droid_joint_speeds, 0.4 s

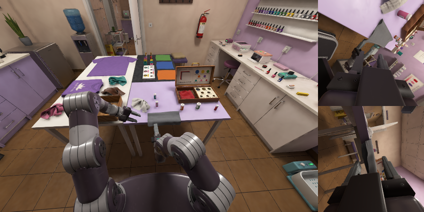R joints -35 56 75 47 29 -100 -91, 503 -7 783, 97 10 20, -20 -2 98, 65. L joints 13 43 7 94 -120 -60 152, 517 125 896, 12 -74 -66, 43 -56 71, 41. Torso joints 628. Base. Camera 24 -4 1506, 70 -5 -71, -6 -100 0

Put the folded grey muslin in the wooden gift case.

[0.05, 0.03, -0.06, -0.03, -0.05, 0.06, -0.03, 0.31, 0.00, 0.00, 0.00, 0.00, 0.00, 0.00, 0.00, 0.57, 0.000, 0.000, 0.000, 0.000]
